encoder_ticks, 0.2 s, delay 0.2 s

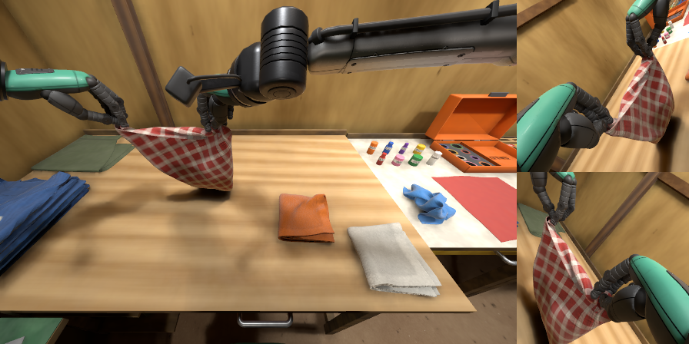R joints 131 30 -102 113 64 -44 65, 502 96 1093, 30 25 -92, 71 59 39, 0, tips 11 51 120, 25 50 124, 4 59 128, -13 48 122, -28 50 110. L joints 14 132 -12 108 12 39 101, 503 299 1098, 27 -28 -92, -65 66 -38, 0, tips 15 -54 119, 23 -56 126, 4 -54 125, -13 -49 122, -28 -51 110. Torso joints 206. Base. Head 0 32. Camera 164 0 1262, 75 0 -66, 0 -100 0
3536,2390,890,3339,2775,1546,2790,0,11,51,120,25,50,124,4,59,128,-13,48,122,-28,50,110,2205,3553,1911,3277,2183,2490,3202,0,15,-54,119,23,-56,126,4,-54,125,-13,-49,122,-28,-51,110,206,0,0,2048,2049,2407

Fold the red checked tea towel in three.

3582,2401,912,3309,2856,1543,2729,0,18,72,108,20,37,118,4,44,120,-13,48,122,-28,50,110,2214,3576,1940,3232,2196,2546,3232,0,19,-71,108,19,-36,117,5,-45,121,-13,-50,122,-28,-51,110,205,0,0,2048,2048,2408
